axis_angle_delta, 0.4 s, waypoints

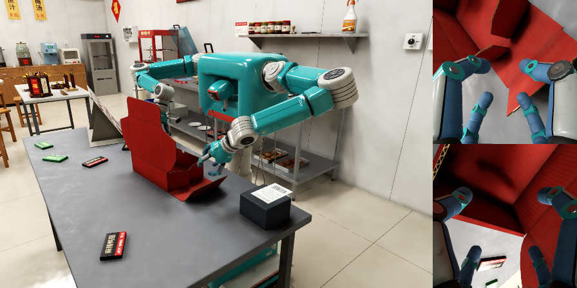R 424 -73 124, 39 20 -90, 92 -2 39, 93, tips 0 -53 123, 53 0 123, 0 53 123, -53 0 123. L 380 283 129, 17 -68 -72, -98 -4 -20, 47, tips 0 31 123, 30 0 123, 0 -30 123, -30 0 123. Base. Camera 882 1049 547, -54 -77 -35, -82 58 -1

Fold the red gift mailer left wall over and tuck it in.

right position: 0.4 3.3 0.9; rotation: -0.37 0.27 0.89 43.0; gripper: 9.4; thumb: 0.0 0.0 0.0; index: 0.0 0.0 0.0; middle: 0.0 0.0 0.0; ring: 0.0 0.0 0.0
left position: -0.6 3.5 -2.0; rotation: 0.01 0.68 0.74 47.6; gripper: 4.8; thumb: 0.0 0.0 0.0; index: 0.1 0.0 0.0; middle: 0.0 -0.1 0.0; ring: -0.1 0.0 0.0
base: 0.0 0.0 0.0
